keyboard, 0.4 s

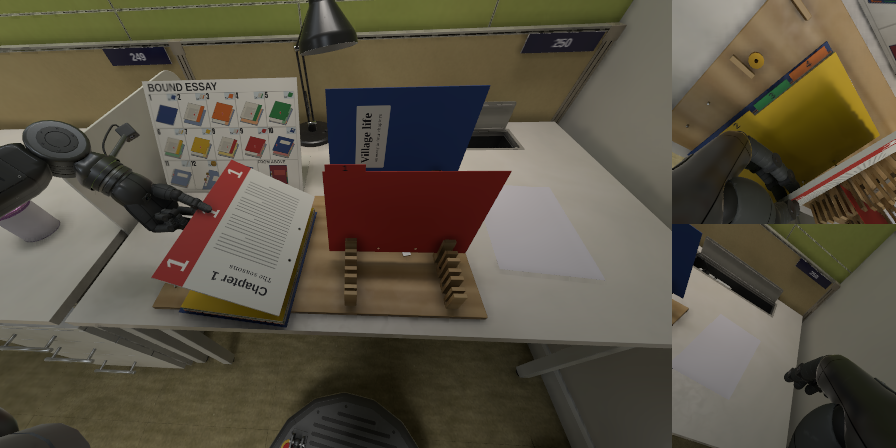R 529 113 93, 0 100 0, 22 0 98, 96, tips 15 -12 123, 21 106 124, 4 106 125, -13 107 122, -28 104 102. L -268 338 326, 98 17 -14, 17 -99 -1, 1, tips 15 -38 125, 24 -53 125, 6 -54 125, -10 -43 56, -22 -41 51. Base. Head 13 40. Camera 497, -3 76 64, 100 4 0

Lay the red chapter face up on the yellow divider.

L> a4 f20 s1 k2 q1 l1 x1 thumb 1 0 -1
